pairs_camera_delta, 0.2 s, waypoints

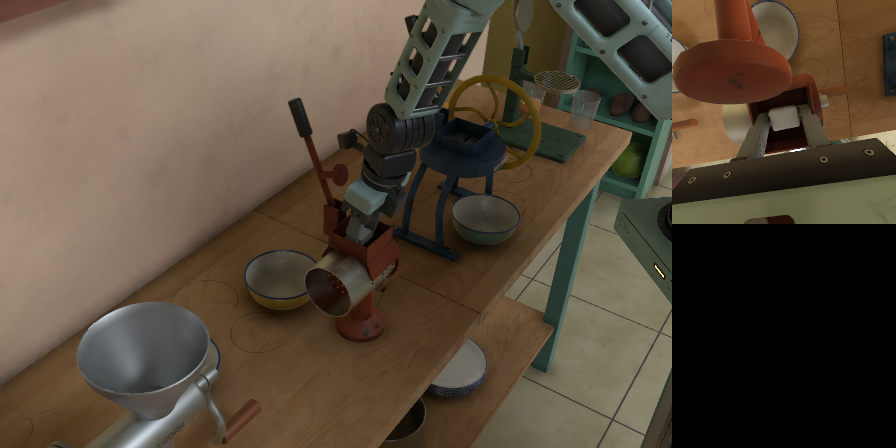R 40 15 1246, -23 69 69, 58 -47 66, 43. Camera 956, 2 -81 -59

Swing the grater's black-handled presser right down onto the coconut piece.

position x=+0 y=-6 z=-5
